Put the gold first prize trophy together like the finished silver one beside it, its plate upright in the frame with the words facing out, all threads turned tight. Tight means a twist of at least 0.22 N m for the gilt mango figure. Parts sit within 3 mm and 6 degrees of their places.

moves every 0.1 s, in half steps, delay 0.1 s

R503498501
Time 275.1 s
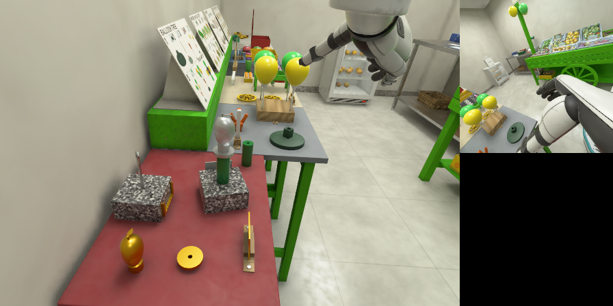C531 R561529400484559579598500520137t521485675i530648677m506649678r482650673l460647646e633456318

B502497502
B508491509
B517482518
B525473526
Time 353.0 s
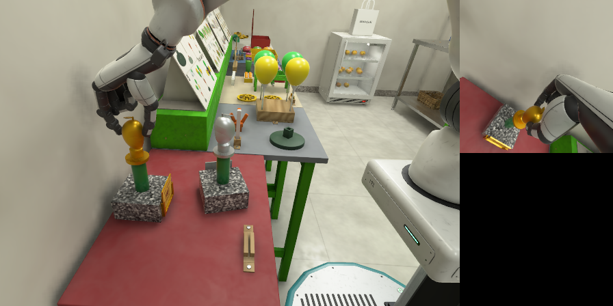C531 R447569386502599513401500512024t521536676i521599678m509564589r486561579l469559572e575465371

R501500502502546499500
R501500502502558499500
R501502502502576499500
R501500502501584498500
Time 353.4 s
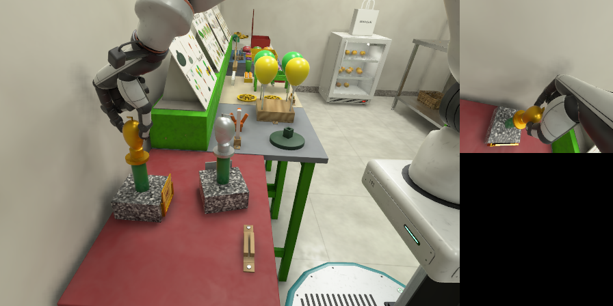C531 R446569387507599511414500551024t521536676i521599678m509564589r486561579l469559572e572467367

R501500504501584498500
R501502504501580498500
R502500501503550497500
hold
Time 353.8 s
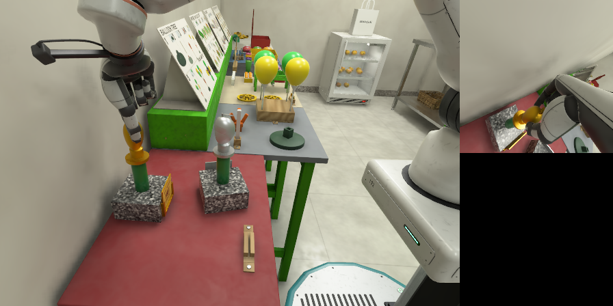C531 R446569387511599505457500590025t521535676i521598678m509564589r486561579l469559572e560477362

R502502499501502498500
hold
R504500501t500513498i502486497
R504498501t500504499i501495499
R502496501t500499500i500501500
R502496501500494500500t500499500i500501500
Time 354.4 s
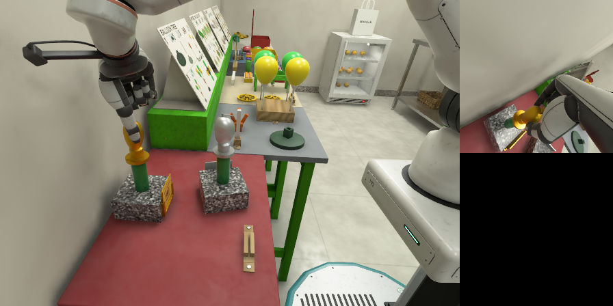C531 R446569387512599506460500592025t521535676i521599678m509564589r486561579l469559572e558479362

R502496501500486500500t500498500i500501500
R504496499500460500500t500498500i500502500
R504496499500432500500t500495500i500505500m500499502r500499502l500499502
R506496498501422502500m500499508
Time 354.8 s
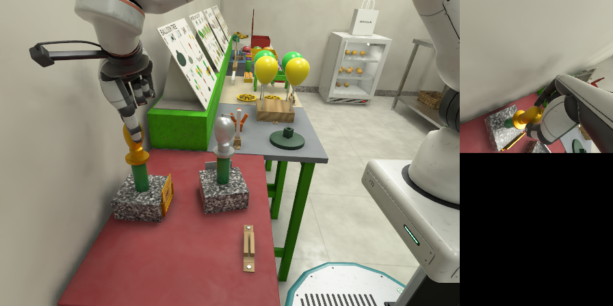C531 R446569387512599508446500584029t521533676i521601678m509564589r486561579l469559572e561476362

R506496498499422502500m500497510r500497508l501498507
R504498499499428502500m499499510r500498506l501499505
R502496501497438503500m499500507
R504496501497448503500m500501505r500500503l501498504
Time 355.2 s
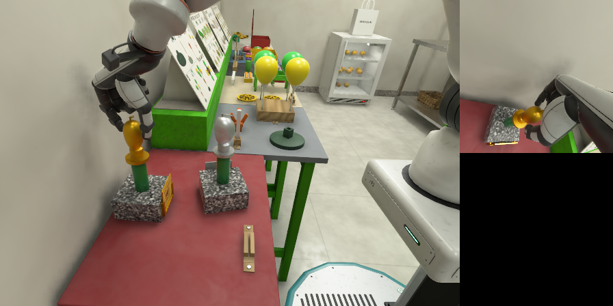C531 R447569387507599514409501541034t521528676i521605678m509561600r486558587l469557579e572467367

R504496501499456502500l501498504
R504498501498460501500i500499500m500500502r500500503l501499504
R502496501498462501500r500500503
R503496503496462501500r500500503l500500502
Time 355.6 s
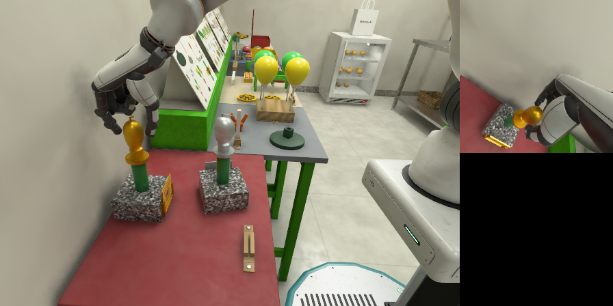C531 R447569386502599515400501506034t521528676i521606678m509562605r486558590l470555583e575465370

R502498501496462501500r500500503
R503498503498462501500r500499502
R502498501498460501500
R502498501498458501500
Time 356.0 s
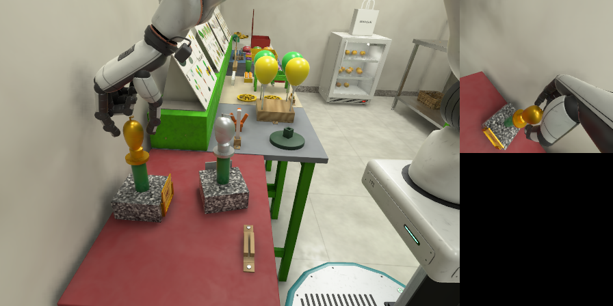C531 R447569387498599515403501477034t521528676i521605678m509561605r486557594l470555585e575465374

R502498501498454501500
R502498501496448501500
R502498501496442499500
R502500501498432499500
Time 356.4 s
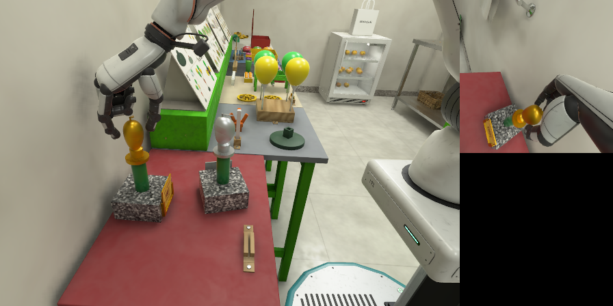C531 R447569387492599513417501444034t521528676i521605678m509561605r486557594l470555585e572468378

R502500501498424499500
R505500503498422499500
R503500503498428499500
R502500501499436496500
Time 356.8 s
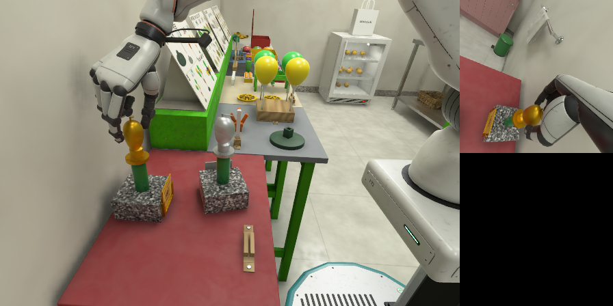C531 R447569387486599507459501409034t521528676i521605678m509561605r486557594l470555585e561478385

R502500501499442496500
R502500501499450496500
R502500501499458496500
R504500499499472496500
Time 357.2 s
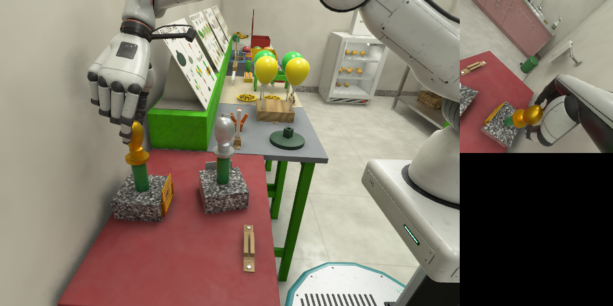C531 R447569387485599500502500400034t521528676i521605678m509561605r486557594l470555585e549494389

R503500497
hold
hold
hold
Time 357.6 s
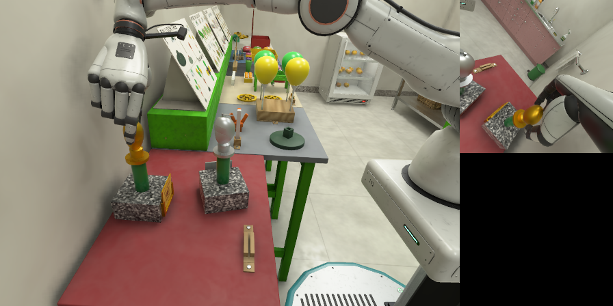C531 R447569387486599498515500401034t521528676i521605678m509561605r486557594l470555585e545502390

hold
Rt500503500i500495500
Rt500505500i500494500
Ri500494500
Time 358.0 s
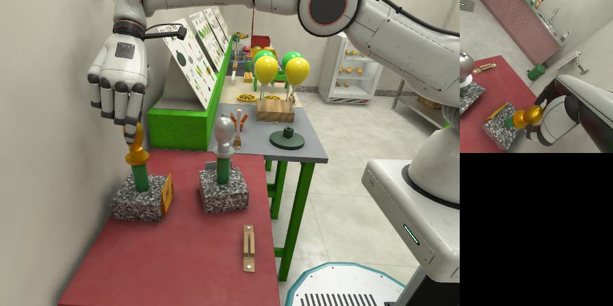C531 R447569387486599498514500401031t521530676i521603678m509561605r486557594l470555585e545502390

Rt500499500i500494500
Rt500503500i500495499r500500499
R502498499500506500500t501511498i501489497m500500496r500501496l501501497
R502500499500522500500t501519496i502483495r500500496l501501496
R502498499501536502500t501519496i502482496m500500495r500500496l501501496
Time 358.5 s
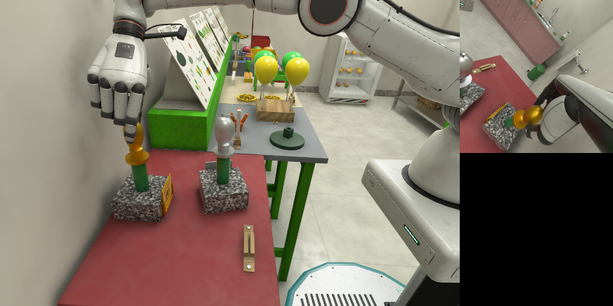C531 R447569387487599498513500401029t521531677i522599678m509562604r486557592l470555584e545502390

R502498499501546502500t501519496i502482496m500500495r500500496l501501496
R502500499499554502500r500500496
R501500498499564502500m500500496r500501496l500501497
R501500498501572502500m500500496r499501496l500501497
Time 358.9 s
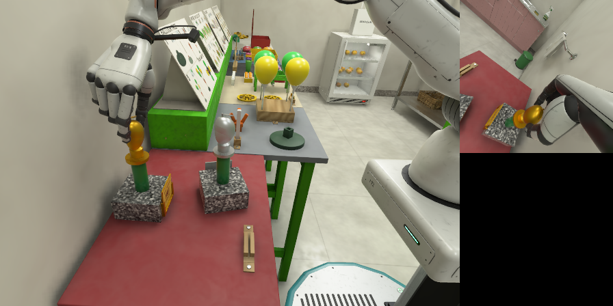C531 R447569387488599503480500402027t521532676i522599678m509562598r486557587l470557578e554487387

R501502498501574504500
R501502498501576504500m500500496r499501496l500501497
R500502500501572504500
R500502500501564504500m500501497r500501497l500501497
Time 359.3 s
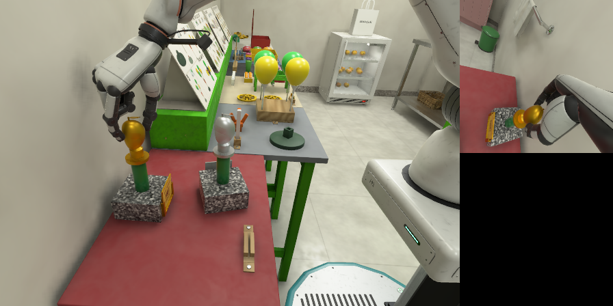C531 R447569386492599509431501428027t521532676i521599678m509562593r486558583l469558575e567472381

R500502500501556504500m500502498r500502498
R500502500503548503500
R500502500502544501500
R500502500502542501500
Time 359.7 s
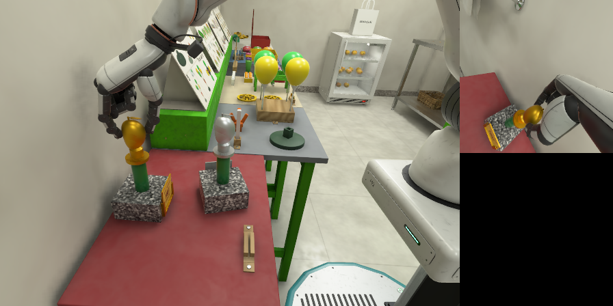C531 R447569386496599512407501464028t521532676i521599678m509563590r486560580l469559572e573467376

R500502500501538502500
R500502500501536502500
R500502500502538501500
R500502500502538501500
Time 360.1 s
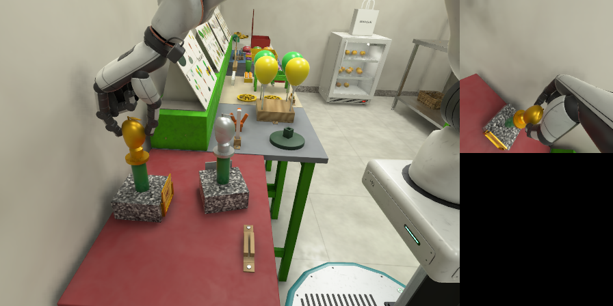C531 R447569386500599512400501494028t521532676i521599678m509564590r486560579l469559572e575465372

R500502500502540501500
R500502500502544499500
R501502502502546499500
R499502502502558499500
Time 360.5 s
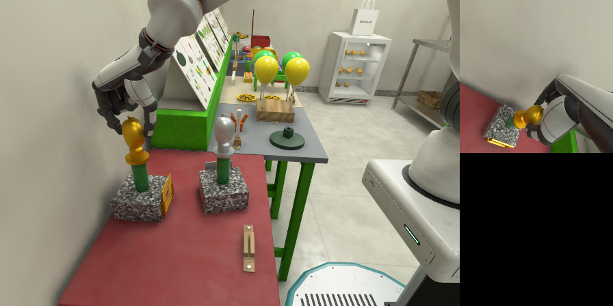C531 R447569386504599512403501525028t521532676i521599678m509564590r486560579l469559572e574466369

R499502502502576499500
R499502504504584499500
R499502504504586499500
R499502504504578499500
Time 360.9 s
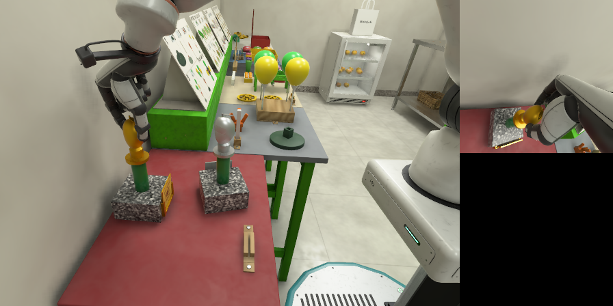C531 R447569387510599508429501570028t521532676i521599678m509564590r486560579l469559572e566471364

R501502504503548497500
hold
hold
R502502501502500499500
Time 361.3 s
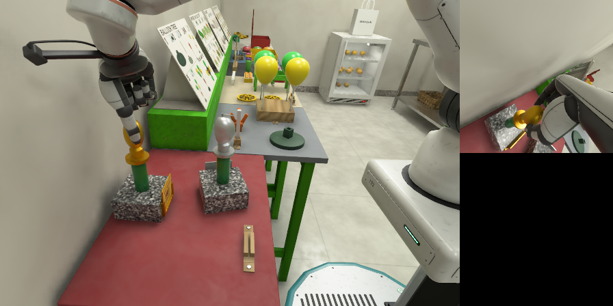C531 R446569387513599505460501592028t520532676i521599678m509564590r486560579l469559572e557479362

hold
hold
R503498503t502514497i501487497r500501500
R503496503500498500500t501505499i501496499
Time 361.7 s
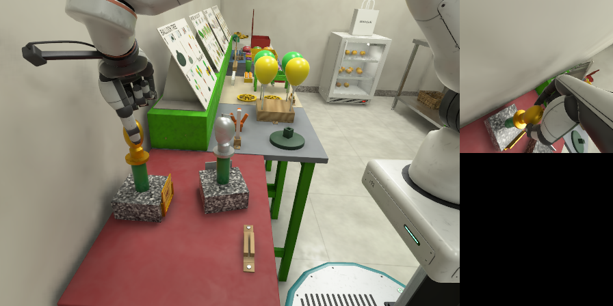C531 R446569387513599505460500592028t521532676i521599678m509564590r486560579l469559572e557479362

R503496503500494500500t500499500i500501500r500499500
R502496501500486500500t499499500i500501500r500499500
R502496499500460500500t499499500i500502500
R504498499501432502500t499498500i500503500
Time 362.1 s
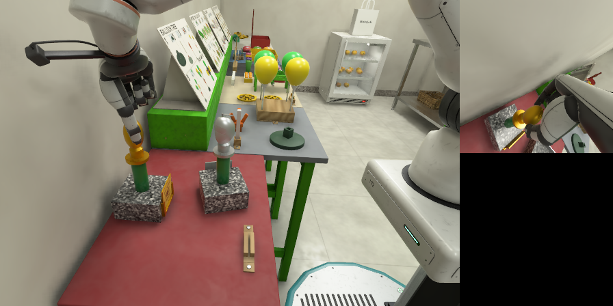C531 R446569387513599506455501589031t521530676i521600678m509564590r486560580l469559572e559478362

R506496498501424502500t500497500
R506496498501424502500t500498500i500503500m500499507r500499506l501498505
R504498499499426502500m500498510r500499505l500498504
R504498499497438503500t501500500m500498511r500498510l501498508
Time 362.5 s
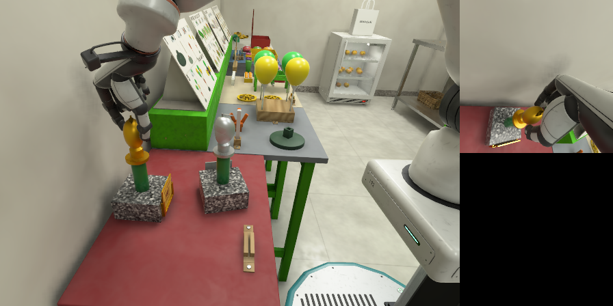C531 R447569387509599513415501553034t521528676i521603678m509563591r486559581l469558573e570469366

R504496501497448503500m500500508l500499504
R505496503499454502500m500500505r500499506
R503496503499460502500r500500503l500500502
R502496501499462502500m500500502r500500503
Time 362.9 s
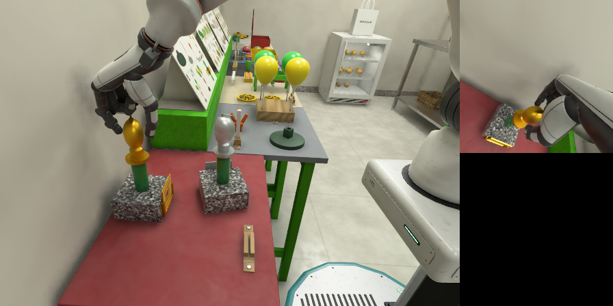C531 R447569387503599515401501514034t521528676i521605678m509562604r486557591l469556580e575465370

R502498501498462501500l501500502
R504498501498462501500l501500502
R504498501496462501500
R502498501496460501500l500499502
